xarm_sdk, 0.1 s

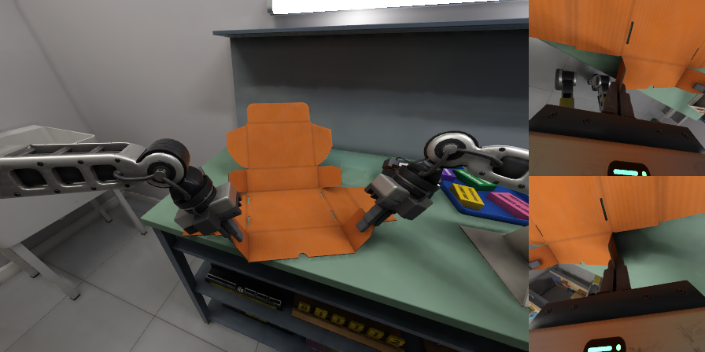R 396 -231 915, -4 42 -91, 7 -90 -42, 2. L 370 61 915, 4 -42 -91, 8 -90 42, 2. Base. Head 0 34. Camera 128 0 1239, 82 0 -57, 0 -100 0
right.set_servo_cartesian([395.8, -230.5, 915.1, -155.0, 0.1, 4.8])
right.set_gripper_position(16)
left.set_servo_cartesian([369.7, 61.1, 914.7, 155.0, -0.1, 5.0])
left.set_gripper_position(16)
base.move(0.0, 0.0, 0.0)
head.move(-0.1, 34.5)

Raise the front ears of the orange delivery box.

right.set_servo_cartesian([394.4, -227.6, 915.0, -155.0, 0.1, 4.5])
right.set_gripper_position(0)
left.set_servo_cartesian([369.1, 64.7, 914.7, 155.1, -0.1, 4.7])
left.set_gripper_position(0)
head.move(0.0, 34.3)
